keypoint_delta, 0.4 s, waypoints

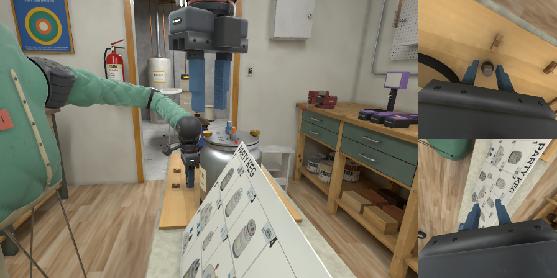R 2 45 364, -1 100 0, 76 0 65, 34. L -69 396 807, 0 100 1, -27 -1 96, 40. Base. Camera 1189, 0 27 96, 100 -1 0

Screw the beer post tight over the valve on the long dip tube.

R500500500500500501500499501 L500498500511500462489500538 B500500500
